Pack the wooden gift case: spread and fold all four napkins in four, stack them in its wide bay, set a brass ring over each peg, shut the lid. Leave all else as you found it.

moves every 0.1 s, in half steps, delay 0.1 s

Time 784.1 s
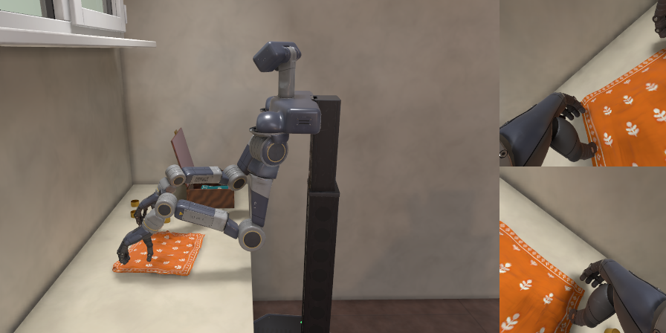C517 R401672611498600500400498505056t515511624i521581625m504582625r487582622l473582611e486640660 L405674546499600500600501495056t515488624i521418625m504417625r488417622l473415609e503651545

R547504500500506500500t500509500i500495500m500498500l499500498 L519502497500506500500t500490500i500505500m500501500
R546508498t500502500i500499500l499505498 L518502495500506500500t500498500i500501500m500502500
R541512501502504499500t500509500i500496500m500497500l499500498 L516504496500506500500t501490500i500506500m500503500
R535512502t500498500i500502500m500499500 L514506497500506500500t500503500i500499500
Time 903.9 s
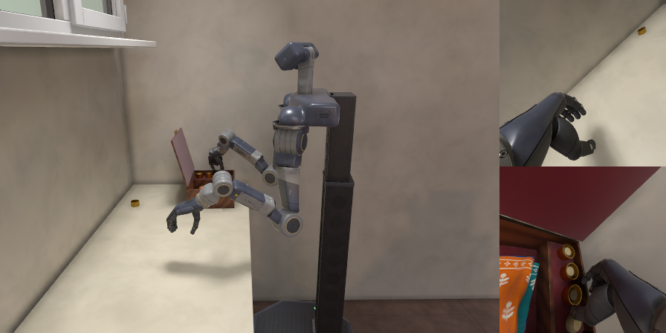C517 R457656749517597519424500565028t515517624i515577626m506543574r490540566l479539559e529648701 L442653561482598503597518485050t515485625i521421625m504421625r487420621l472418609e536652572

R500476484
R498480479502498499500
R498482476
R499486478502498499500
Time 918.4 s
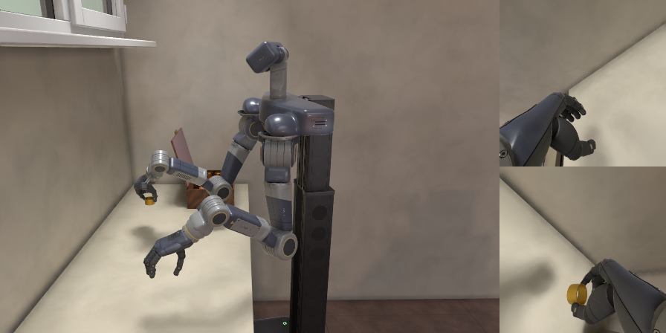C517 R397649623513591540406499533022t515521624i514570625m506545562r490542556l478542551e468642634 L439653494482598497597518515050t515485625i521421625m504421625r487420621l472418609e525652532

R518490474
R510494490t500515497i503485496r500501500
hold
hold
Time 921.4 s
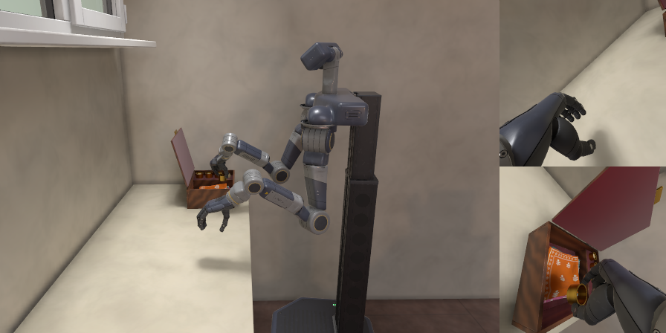C517 R467648697525591534419500559022t515521624i516570625m506545562r490543556l478542550e537642691 L468653567483598503597518485050t515485625i521421625m504421625r487420621l472418609e562652578

Rt502515498i501486497
hold
hold
hold
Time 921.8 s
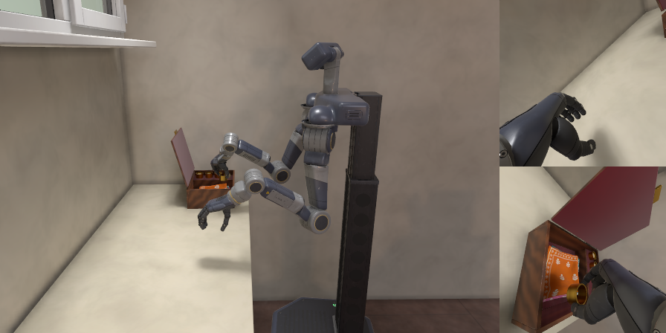C517 R468648697525591534419500559022t516521625i515570625m506545562r490543556l478542550e537642691 L468653567483598503597518485050t515485625i521421625m504421625r487420621l472418609e562652578

R503498510500502500500
R503498523500504500500
R502498538500506500500
R500500547500508500500
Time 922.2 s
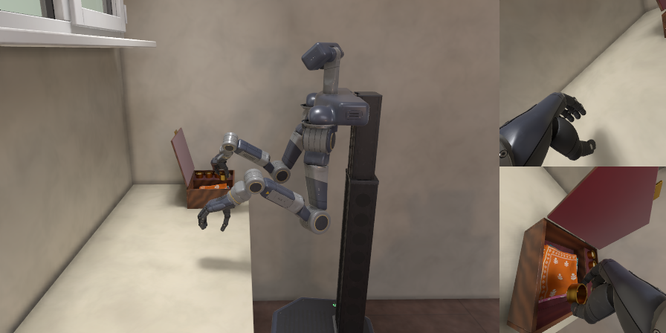C517 R468648702526591533421501561022t516521625i515571625m506545562r490543556l478542550e537642692 L468653567482598503597518485050t515485625i521421625m504421625r487420621l472418609e562652578

R501500556500510500500
R503500564501512502500t500514496
R502498567501512502500
R502498567500512500500
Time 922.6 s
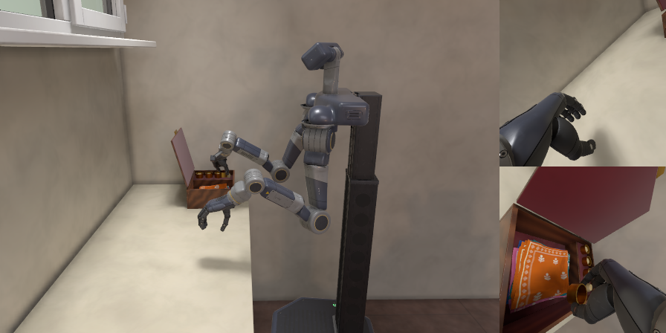C517 R468648715529591531426500568022t516521624i515571625m506545562r490543556l478542550e537642695 L468653567483598503597518485050t515485625i521421625m504421625r487420621l472418609e562652578

R504498566500510500500
R504500566500510500500
R504500566501510502500
R505500565501510502500
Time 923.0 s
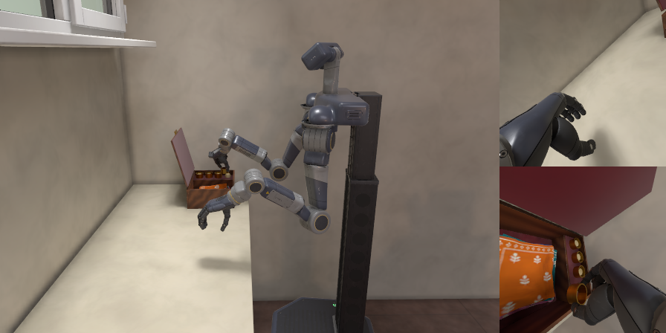C517 R468648729531591528432500574022t516521624i515571625m506545562r490543556l478542550e536641699 L468653567483598503597518485050t515485625i521421625m504421625r487420621l472418609e562652578

R507506564500510500500
R508514562500508500500
R507520555501506502500
R508520545500506500500t499514497
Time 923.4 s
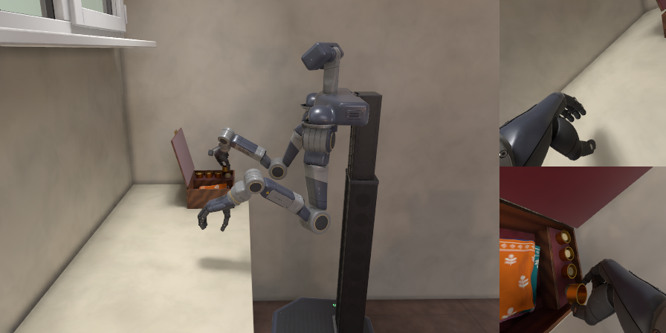C517 R469651742533591526437500578022t516521624i515571625m506545562r490543556l478542550e537641703 L468653567483598503597518485050t515485625i521421625m504421625r487420621l472418609e562652578

R509516534
R506510524501504502500
hold
R502500504
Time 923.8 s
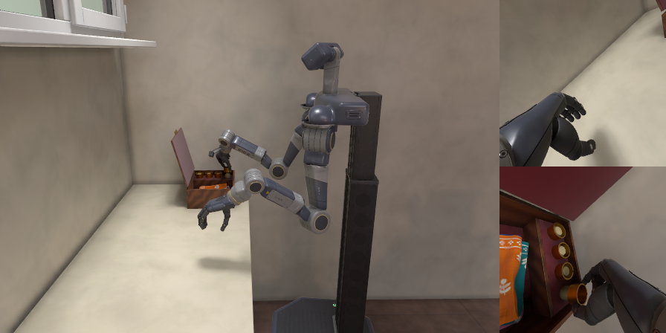C517 R470654748533591525439500580022t514521624i515571626m506545562r490543556l478542550e538641704 L468653567482598503597518485050t515485625i521421625m504421625r487420621l472418609e562652578

R502498499
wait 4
R502498499
hold
hold
R503500501
R504502503
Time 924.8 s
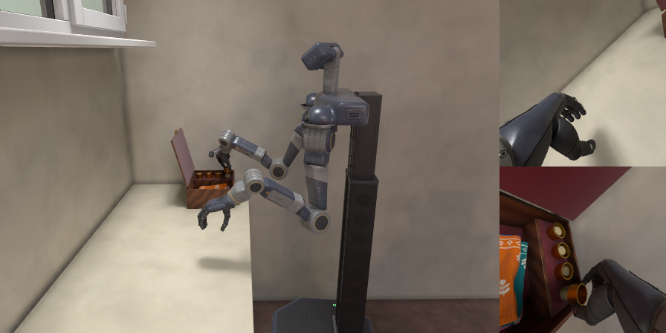C517 R470654748533591526439500579022t514521624i515571626m506545562r490543556l478542550e538642704 L468653567483598503597518485050t515485625i521421625m504421625r487420621l472418609e562652578

R503504505
R503506505500502500500
R503510505
R503512505500502500500
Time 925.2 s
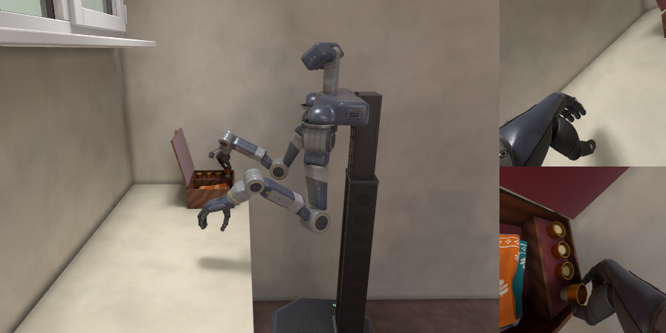C517 R470656749534591525440500580022t514521624i515571626m506545562r490543556l478542550e539642704 L468653567483598503597518485050t515485625i521421625m504421625r487420621l472418609e562652578

R502514504
R503514501
R502512499
R502510499
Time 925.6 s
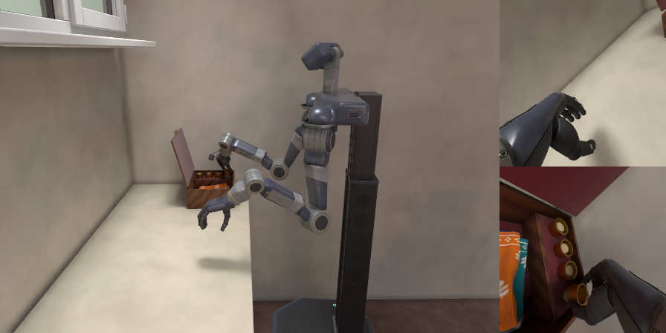C517 R470659749534591525441500580022t514521624i515571626m506545562r490543556l478542550e540642704 L468653567483598503597518485050t515485625i521421625m504421625r487420621l472418609e562652578

R502506499
R502504499
hold
Rt501514498i502484496
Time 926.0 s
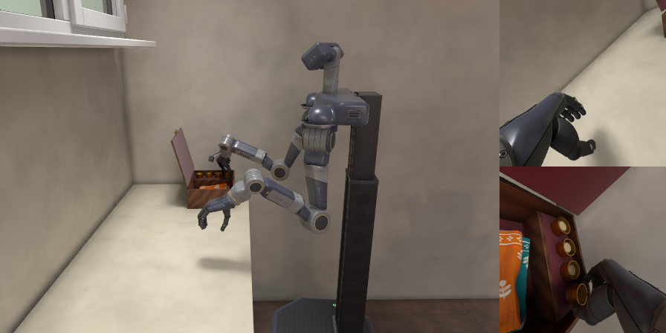C517 R470660749534591525440500580022t514521624i515571626m506545562r490543556l478542550e540643704 L468653567483598503597518485050t515485625i521421625m504421625r487420621l472418609e562652578

hold
hold
Rt501507499i502492499
Rt500500499i500501500
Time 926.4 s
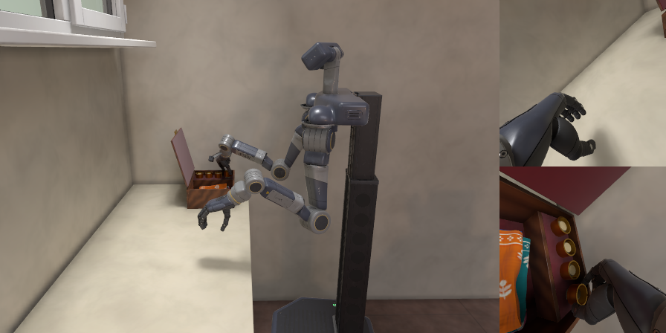C517 R470660749534591525440500580022t514520624i514570625m506545562r490543556l478542550e540643704 L468653567483598503597518485050t515485625i521421625m504421625r487420621l472418609e562652578

Rt500499499i500502500
Rt500498500i500503500
Rt500497500i500503500
Ri500504500m500500501
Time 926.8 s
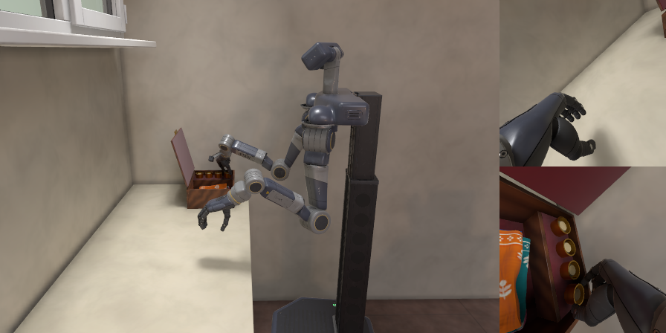C517 R470660749534591525440500580026t514518624i515574626m506545562r490543556l478542550e540643704 L468653567482598503597518485050t515485625i521421625m504421625r487420621l472418609e562652578

Rt500499500m500499505r500499502l500499501
Rm500499506r500498506l501498505
Rm500500506r500498505l501497505
Rm500500506r500497505l501499506
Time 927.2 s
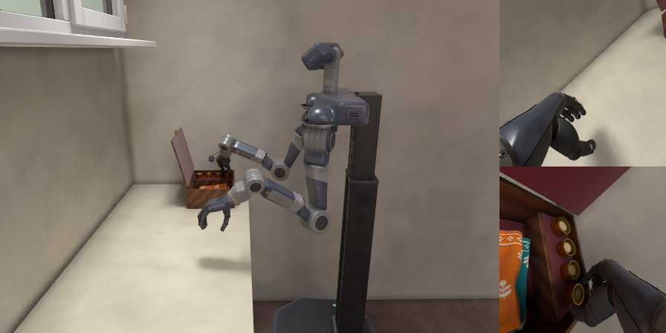C517 R470660749534591525440500580028t514517624i514577626m506544568r490541560l478540554e540643704 L468653567483598503597518485050t515485625i521421625m504421625r487420621l472418609e562652578

Rm500500505r500498503
Rm500499504r500499503l500501503
Rl500500502
hold
Rm500500501r500501501
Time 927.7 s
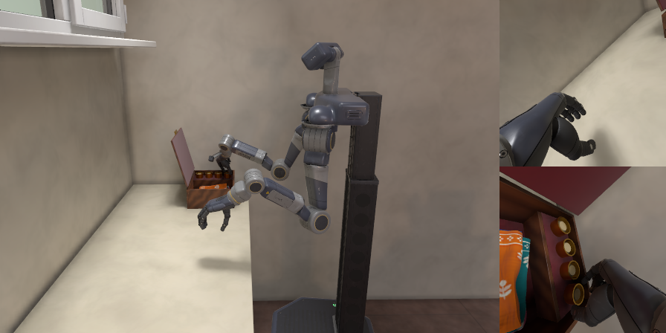C517 R470660749534591525440500580028t514517624i514577626m506543574r490540565l478539559e540643704 L468653567482598503597518485050t515485625i521421625m504421625r487420621l472418609e562652578

Rr500501501
Rr500501501
R503496501r500500501
R503492501r500500501
R502484499
R501474497
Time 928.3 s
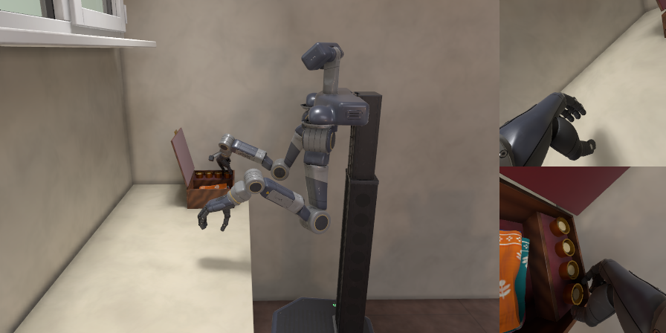C517 R470658749534591525440500580028t514517624i514577626m506543574r490540566l478539559e539642704 L468653567482598503597518485050t515485625i521421625m504421625r487420621l472418609e562652578

R500468496
R499466494500498500500
R496464488501494502500
R496466480500492504500
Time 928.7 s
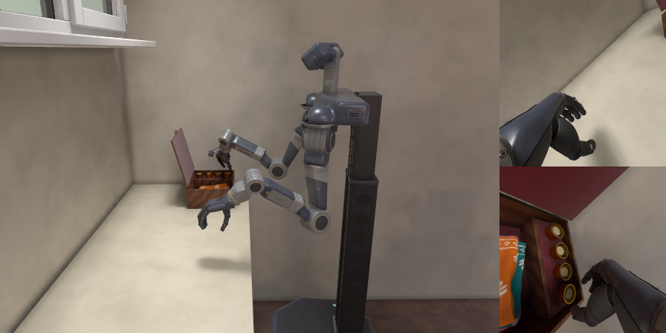C517 R469651748533591526439499579028t514517624i514577626m506543574r490540566l478539559e537641704 L468653567483598503597518485050t515485625i521421625m504421625r487420621l472418609e562652578

R494470476500490504500
R494474476501488506500
R494480476501488506500
R495486478500488504500
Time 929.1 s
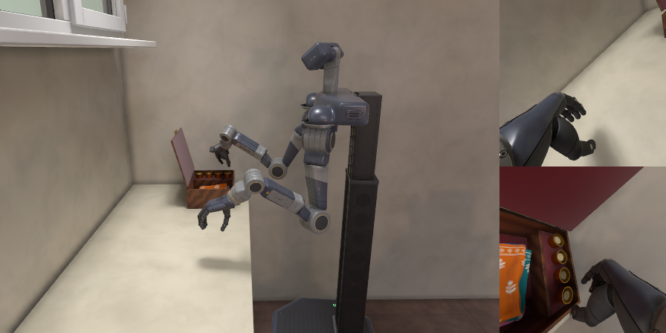C517 R467646743526592529432496574028t514517624i514577626m506543574r490540566l478539559e537641703 L468653567483598503597518485050t515485625i521421625m504421625r487420621l472418609e562652578

R496488484500490504500
R498492488499494503500
R498496492
R501496497
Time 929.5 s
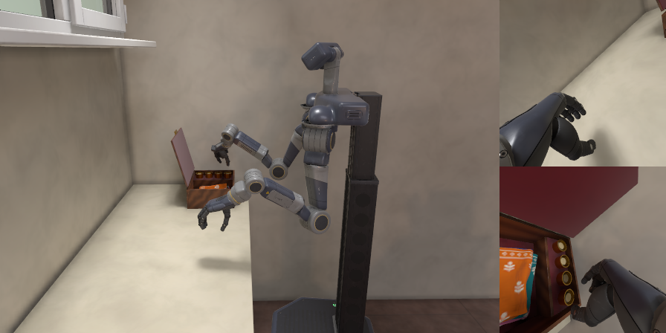C517 R466644740523593530429495570028t514517624i514577626m506543574r490540566l478539559e537641702 L468653567482598503597518485050t515485625i521421625m504421625r487420621l472418609e562652578

R503498501
hold
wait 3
R503500501
R503500501501498502500
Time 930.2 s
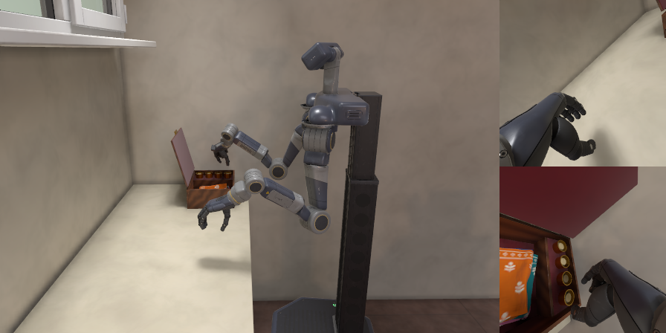C517 R466644740523593530429495570028t514517624i514577626m506543574r490540566l478539559e537641702 L468653567482598503597518485050t515485625i521421625m504421625r487420621l472418609e562652578

hold
R502498499500500500500
hold
Ri501499500
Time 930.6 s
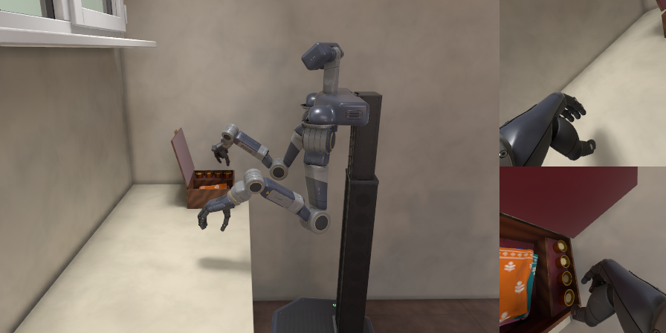C517 R466644740523593530429495570028t514517624i514577626m506543574r490540566l478539559e537641702 L468653567482598503597518485050t515485625i521421625m504421625r487420621l472418609e562652578

R498490496501496502500t501505500i501494499m500500499r500500499
R495480491502490504500t500502501i500497500m499500500r500501500
R490466485501484506500t501505500i500495500m500500499r500500499
R485456481501480506500t500499500i500501500m500500501r500500501
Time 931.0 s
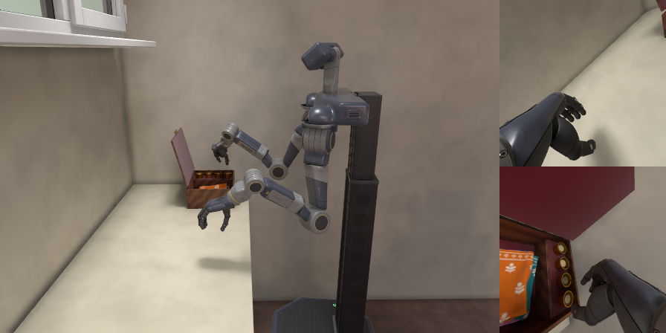C517 R465641738520593532425493566024t515520624i515573625m506543574r490540566l478539559e537641702 L468653567483598503597518485050t515485625i521421625m504421625r487420621l472418609e562652578

R479446477501476506500t500499500i500501500
R475440475500472509500m500500501
R470436473500470509500
R468434474499470507500
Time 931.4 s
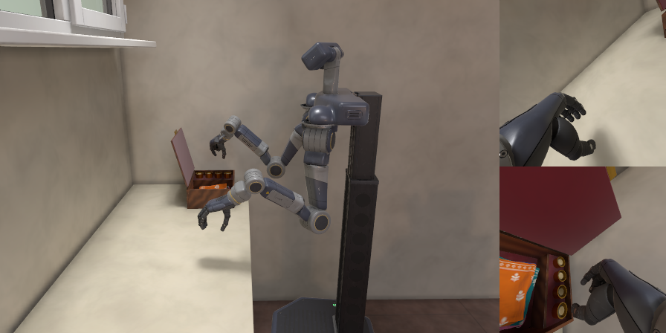C517 R459630733508593535415488551024t515519624i515574625m506543575r490540566l478539559e532638703 L468653567483598503597518485050t515485625i521421625m504421625r487420621l472418609e562652578

R463434474497470504500
R462434475499472503500
R457434475499472503500
R455434476498472501500
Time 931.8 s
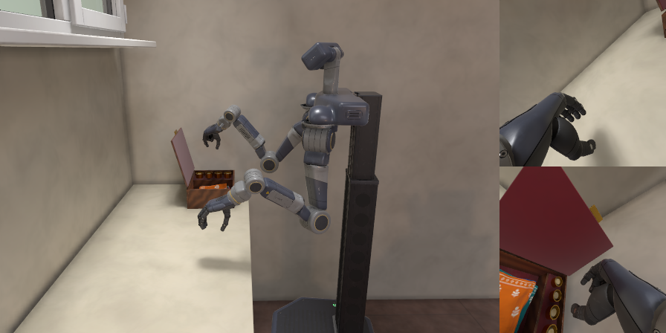C517 R450615728498594535406486531025t515519624i515574625m506543575r490540566l478539559e522629704 L468653567482598503597518485050t515485625i521421625m504421625r487420621l472418609e562652578

R455436479498472501500
R453438480498474501500
R448442480498476501500
R445446482498478501500
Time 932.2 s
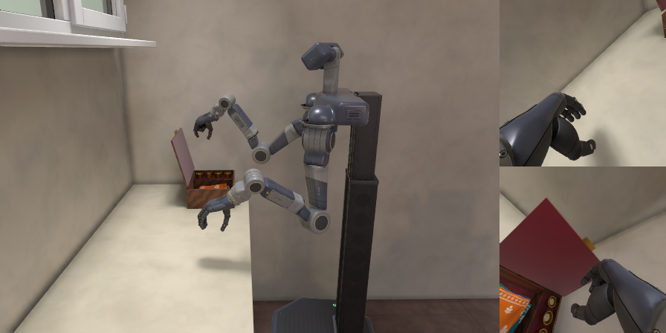C517 R439602723491594533402486511025t515519624i515574625m506543575r490540566l478539559e513617705 L468653567482598503597518485050t515485625i521421625m504421625r487420621l472418609e562652578

R448454487498482501500
R452462491499486503500
R462472493499492503500
R475482495501494502500
